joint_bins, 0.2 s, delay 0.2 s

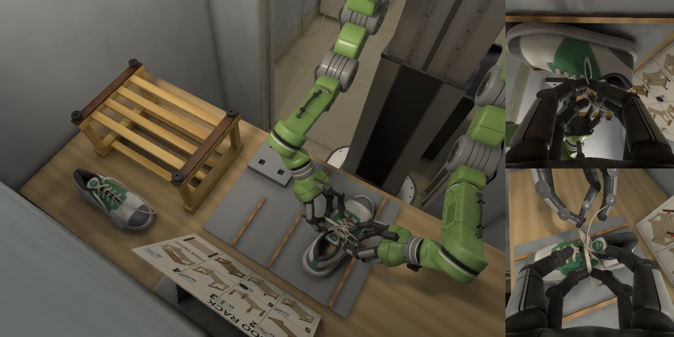R joints -3 -24 63 66 75 -108 60, 501 -8 125, 19 67 -72, 96 -28 0, 46, tips 19 -31 146, 18 31 146, -18 7 143, -18 -7 143. L joints 8 0 38 72 104 -139 -117, 510 72 136, 1 -74 -68, 100 1 0, 0, tips 18 3 143, 18 -8 144, -18 -8 147, -18 31 147. Torso joints 751. Base. Camera 878 60 1024, -38 -31 -87, -57 82 -4

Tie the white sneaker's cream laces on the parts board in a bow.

132 135 127 120 139 119 121 93 128 128 128 128 128 128 128 128 128 128 128 128 129 128 128 128 128 127 128 0 128 128 128 128 128 128 128 128 128 128 128 128 128 128 128 128
